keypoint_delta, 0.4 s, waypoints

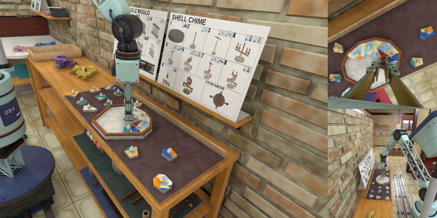R -117 438 743, 0 100 0, 10 0 -100, 15. Base. Camera 522, 3 48 88, 100 -7 0

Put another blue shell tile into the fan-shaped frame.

R499505500502500486499500515 B500500500
